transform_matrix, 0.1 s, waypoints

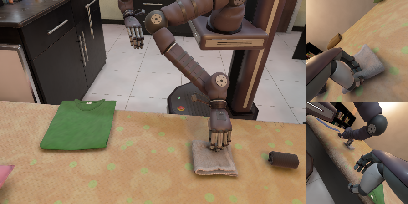R 480 88 219, -9 28 -96, -31 90 30, 45, tips 15 12 140, 21 72 141, 4 72 140, -12 73 136, -27 75 121. L 185 628 26, 1 20 -98, -6 -98 -20, 9, tips 15 -26 140, 21 -50 141, 4 -50 140, -12 -44 136, -27 -46 121. Camera 434 1229 690, -2 -80 -59, -100 3 0
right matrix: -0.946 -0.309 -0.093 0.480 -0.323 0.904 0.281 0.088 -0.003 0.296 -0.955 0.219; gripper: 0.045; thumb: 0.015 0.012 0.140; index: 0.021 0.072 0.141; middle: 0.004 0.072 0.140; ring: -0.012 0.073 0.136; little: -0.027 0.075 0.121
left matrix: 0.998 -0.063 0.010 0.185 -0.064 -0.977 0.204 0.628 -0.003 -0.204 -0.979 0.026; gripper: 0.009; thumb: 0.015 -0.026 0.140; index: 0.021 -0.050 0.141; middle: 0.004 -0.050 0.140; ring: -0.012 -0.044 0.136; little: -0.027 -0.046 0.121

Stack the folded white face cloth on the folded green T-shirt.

right matrix: -0.946 -0.309 -0.093 0.480 -0.323 0.904 0.281 0.088 -0.003 0.296 -0.955 0.220; gripper: 0.046; index: 0.021 0.073 0.141
left matrix: 0.998 -0.064 0.006 0.186 -0.064 -0.979 0.192 0.635 -0.006 -0.192 -0.981 0.068; gripper: 0.000; thumb: 0.016 -0.042 0.136; index: 0.020 -0.040 0.137; middle: 0.004 -0.047 0.138
